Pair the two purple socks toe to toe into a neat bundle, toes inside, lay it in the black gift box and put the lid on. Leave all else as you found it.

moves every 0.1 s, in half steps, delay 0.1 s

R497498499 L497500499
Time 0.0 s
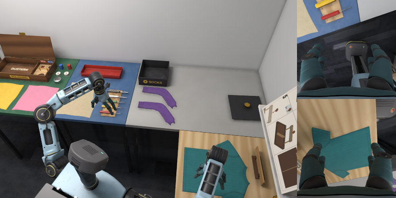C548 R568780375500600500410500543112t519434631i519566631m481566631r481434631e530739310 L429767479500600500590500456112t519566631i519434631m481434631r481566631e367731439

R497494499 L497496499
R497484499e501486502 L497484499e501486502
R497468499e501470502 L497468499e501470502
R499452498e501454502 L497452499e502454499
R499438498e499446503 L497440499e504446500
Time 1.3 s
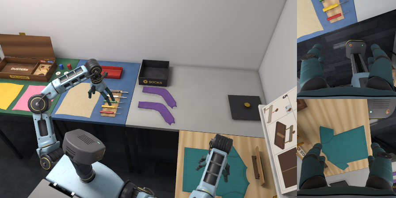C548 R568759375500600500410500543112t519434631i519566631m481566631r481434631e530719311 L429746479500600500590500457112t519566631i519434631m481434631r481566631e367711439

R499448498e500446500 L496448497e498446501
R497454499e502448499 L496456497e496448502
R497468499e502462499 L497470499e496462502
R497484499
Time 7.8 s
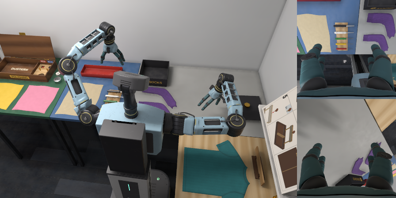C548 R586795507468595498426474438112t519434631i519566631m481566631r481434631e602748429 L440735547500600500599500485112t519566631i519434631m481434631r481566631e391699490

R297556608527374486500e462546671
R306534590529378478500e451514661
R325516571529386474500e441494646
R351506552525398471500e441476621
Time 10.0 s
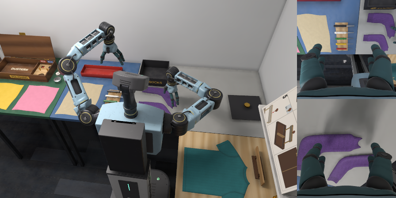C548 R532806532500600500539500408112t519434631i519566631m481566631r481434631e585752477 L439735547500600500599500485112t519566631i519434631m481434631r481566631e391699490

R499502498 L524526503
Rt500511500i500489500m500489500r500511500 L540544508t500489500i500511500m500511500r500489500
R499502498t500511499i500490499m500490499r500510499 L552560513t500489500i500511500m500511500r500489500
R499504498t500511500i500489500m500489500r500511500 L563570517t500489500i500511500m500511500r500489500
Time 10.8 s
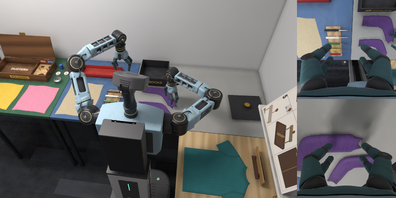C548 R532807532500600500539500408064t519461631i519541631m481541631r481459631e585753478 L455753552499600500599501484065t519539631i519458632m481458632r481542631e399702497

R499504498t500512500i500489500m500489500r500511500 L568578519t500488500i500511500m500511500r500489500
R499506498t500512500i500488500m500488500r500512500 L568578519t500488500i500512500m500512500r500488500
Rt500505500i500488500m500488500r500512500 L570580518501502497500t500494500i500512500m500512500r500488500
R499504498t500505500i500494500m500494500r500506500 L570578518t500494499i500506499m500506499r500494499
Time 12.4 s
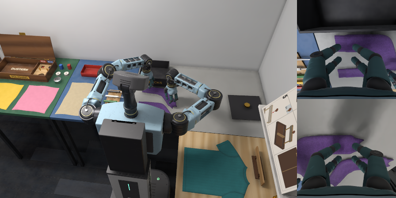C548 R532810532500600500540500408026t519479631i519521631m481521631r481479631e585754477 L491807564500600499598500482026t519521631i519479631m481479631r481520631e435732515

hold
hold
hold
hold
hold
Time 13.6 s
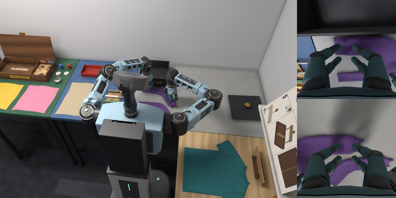C548 R532810532500600500540500408026t519479631i519521631m481521631r481479631e585754477 L491810564500600500598500482026t519521631i519479631m481479631r481520631e435735515

R512526501500498500500 L496526502
R512538501 L496538502500496500500e502534504
R506538499 L496538502e503536505
R501528497 L496526500
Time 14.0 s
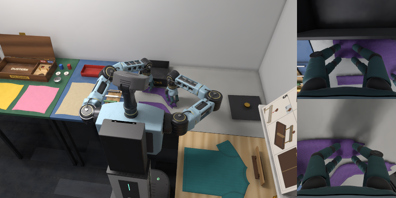C548 R533815533500600500540500408026t519479631i519521631m481521631r481479631e586755477 L491814565500600500599500484026t519521631i519479631m481479631r481520631e435737515

L496514500
hold
hold
hold
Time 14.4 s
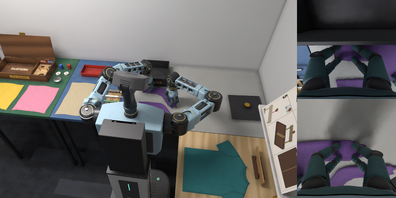C548 R534817532500600500540500409026t519479631i519520631m481520631r481479631e586756477 L490817565500600500599500484026t519521631i519479631m481479631r481520631e435740516

Rt500505500i500495500m500495500r500505500 Lt500494500i500505500m500505500r500495500
hold
Rt500505500i500495500m500495500r500505500 Lt500494500i500505500m500505500r500495500
Rt500505500i500495500m500495500r500505500 Lt500494500i500505500m500505500r500494500
Rt500505500i500495500m500495500r500505500 Lt500494500i500505500m500505500r500494500
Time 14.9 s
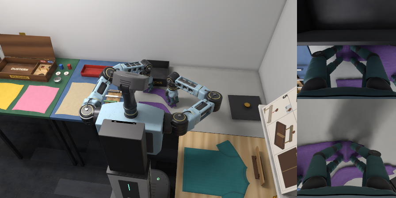C548 R534817532500600500540500409017t519483631i519516631m481516631r481484631e586756477 L490817565500600500599500484016t519516631i519484631m481484631r481516631e435740516

Rt500505500i500495500m500495500r500505500 Lt500494500i500505500m500505500r500494500
Rt500505500i500495500m500495500r500505500 Lt500494500i500505500m500505500r500494500
Rt500506500i500495500m500495500r500505500 Lt500494500i500505500m500505500r500494500
Rt500506500i500495500m500495500r500505500 Lt500493499i500505500m500505500r500494499
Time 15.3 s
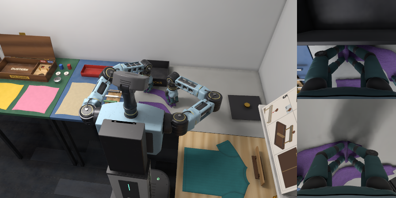C548 R533817533500600500540500409006t518488631i519510631m481510631r481489631e586756477 L490817565500600500599500484005t518510632i519489631m481489631r481511632e435740516

Rt500506500i500495500m500495500r500505500 Lt500493499i500506500m500505500r500493499
Rt500501500i500495500m500495500r500506500 Lt500498499i500506499m500505500r500493499
Rt500501499i500494499m500494499r500507499 Li500505499m500506500
Ri500493499m500493499r500505499 Li500502499m500507499r500497499
Rt500504498i500496498m500496498r500505498 Lt500496498i500504498m500504498r500494497
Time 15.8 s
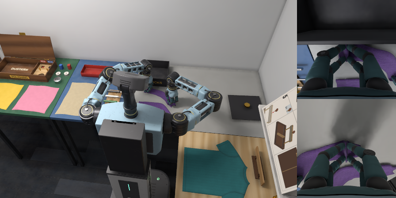C548 R533817533500600500540500409001t518490632i519507632m481508632r481491633e586756477 L490817565500600500599500484001t518508632i519491632m481492632r481508633e435740516

Rt500515493i500481490m500480489r500521489 Lt500485493i500521489m500520488r500478488
Rt500526485i500467476m500465475r500536475 Lt500475485i500535476m500534475r500463474
Rt500532478i500459463m500457462r500544462 Lt500468478i500543464m500543463r500455462
Ri500459464m500457463
R499494494t500532479 L499492494
R498476488 L499472485
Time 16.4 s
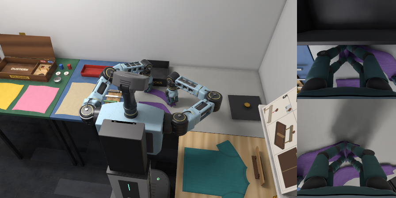C548 R533817532499600500540500409000t518490631i519506631m481507632r481492632e586756477 L490817565500600500599500484000t519507632i519492632m481493632r481508632e435740516

R498452479 L500446473
R499428467 L499424460
R497422452 L498420445
R496430437500498500500 L502430429
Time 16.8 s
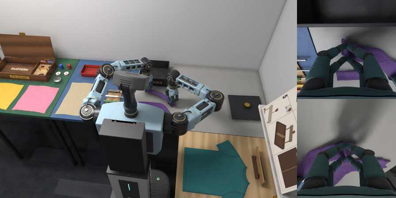C548 R533809529500600500540500408000t518490631i519506631m481507632r481492632e587754475 L491808561500600500599500484000t519507632i519492632m481493632r481508632e432734516

R496446423 L501448416500498500500
R498464413 L503466406
R496476414499498498500 L503478406
R497486425 L502486418497498499500
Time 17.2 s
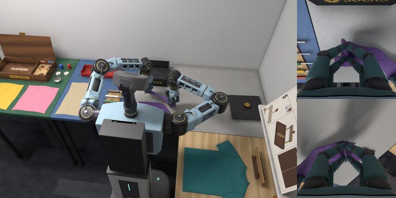C548 R533800517500600501541501409000t518490631i519506631m481507632r481492632e592751469 L491800547500600501599500485000t519507632i519492632m481493632r481508632e426723513

R496492445497498499500 L501492441
R497496468498498501500 L499496464e499486494
hold
hold
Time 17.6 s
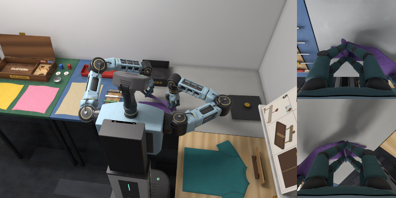C548 R533799508500600501542501409000t518490631i519506631m481507632r481492632e595750464 L492799538501600500599500486000t519507632i519492632m481493632r481508632e424719512

L498500496
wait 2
R491512487 L489512488
R483524473 L481524476
R475536461 L474536464
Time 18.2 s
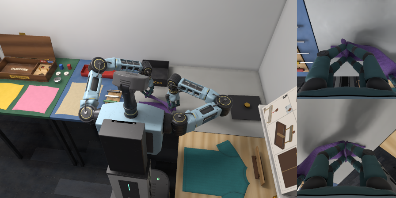C548 R533799508500600500542500409000t518490631i519506631m481507632r481492632e595750463 L492799537500600500599500486000t519507632i519492632m481493632r481508632e424718511

R472540458 L473542460
R473544462 L474544464
R475544470 L480544470
R480542479 L488542477
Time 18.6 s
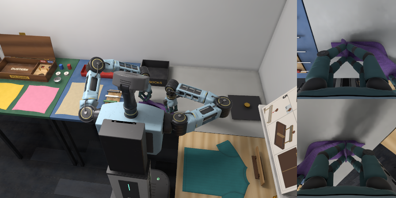C548 R529806501500600501542501409000t518490631i519506631m481507632r481492632e595753463 L488806532501600500599499486000t519507632i519492632m481493632r481508632e421718512

R485540488 L493540481
R487536493 L497536486
R488534495e494506510 L500534487
R492524497e495506507
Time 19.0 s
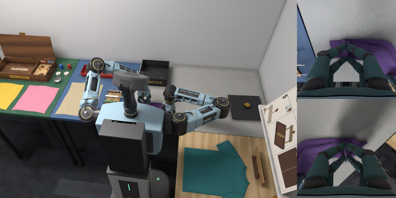C548 R526813499500600500542500409000t518490631i519506631m481507632r481492632e594756464 L486813528501600500599499486000t519507632i519492632m481493632r481508632e421720513

R495512498e497502504 L499512494
Re497498504
hold
hold
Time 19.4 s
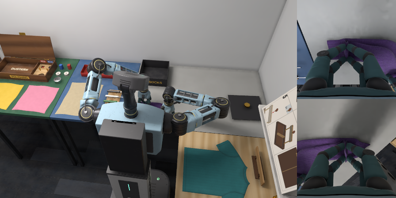C548 R525816499500600500542500409000t518490631i519506631m481507632r481492632e594756465 L487816527500600500599500486000t519507632i519492632m481493632r481508632e422721513

hold
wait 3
L498500501
hold
hold
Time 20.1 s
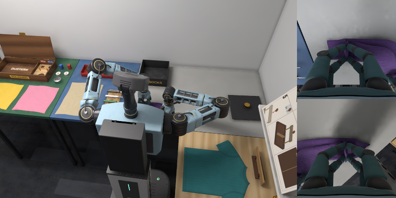C548 R525816499500600500542500409000t518490631i519506631m481507632r481492632e594756465 L487816527500600500599500486000t519507632i519492632m481493632r481508632e422721513

hold
R500500496t500531480i500460465m500458464r500543464 L493502499t500469479i500542465m500542464r500456463
R503500492t500522486i500470477m500468476r500533476 L488502499t500479486i500532477m500532477r500467476
R502500490t500503496i500495494m500493493r500508493 L487500500t500499496i500507493m500507493r500492493
R502496490t500488500i500515500m500513499r500488499 L487496500t500514499i500488499m500487499r500512498
